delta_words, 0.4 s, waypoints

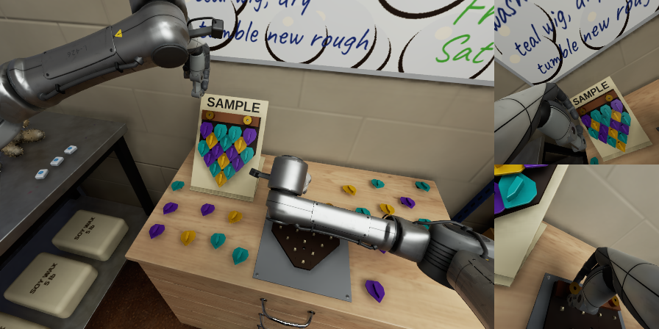R 130 589 463, -1 100 -1, 52 2 85, 11, tips 15 31 134, 17 68 135, 7 49 67, -11 46 60. L -105 270 529, 0 100 0, -9 0 -100, 5, tips 17 -35 122, 19 -66 124, 7 -47 80, -11 -44 71. Base. Camera 632, 0 69 72, 100 0 0

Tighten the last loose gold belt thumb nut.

R away 3 tipaway 1 ccw 3 tipright 1 close 1t500499500i500500500m500500500r500500500 L close 1t500500500i500500500m500500500r500500500 B500500500
